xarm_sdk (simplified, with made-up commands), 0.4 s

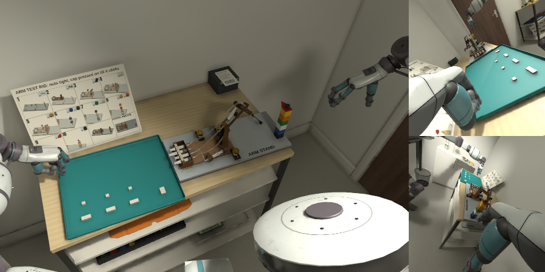R 805 -449 222, 0 1 -100, 9 100 1, 119, tips 21 -14 152, 30 130 154, 6 130 155. L 671 670 56, 7 -16 -98, -36 91 -18, 0, tips 30 -55 100, 26 -59 153, 9 -55 93. Base. Camera -36 240 1015, 66 -9 -75, -10 -99 4
right.set_servo_cartesian([804.6, -449.3, 222.2, 179.6, 0.1, 174.9])
right.set_gripper_position(850)
right.move_thumb(21.3, -13.6, 151.9)
right.move_index(29.9, 129.6, 153.6)
right.move_middle(5.8, 130.3, 154.5)
left.set_servo_cartesian([670.6, 670.5, 55.6, -169.7, 0.3, -158.3])
left.set_gripper_position(0)
left.move_thumb(30.1, -54.8, 99.7)
left.move_index(26.0, -59.4, 153.4)
left.move_middle(8.8, -54.6, 92.8)
base.move(0.0, 0.0, 0.0)

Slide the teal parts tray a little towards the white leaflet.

right.move_thumb(21.2, -13.5, 151.9)
right.move_index(30.0, 129.5, 153.6)
right.move_middle(5.7, 130.2, 154.5)
left.set_servo_cartesian([670.6, 673.1, 53.7, -169.9, 0.3, -158.2])
left.move_thumb(30.1, -54.9, 99.6)
left.move_index(25.9, -59.1, 154.3)
left.move_middle(8.8, -54.6, 92.6)
base.move(-0.1, 0.1, 0.0)
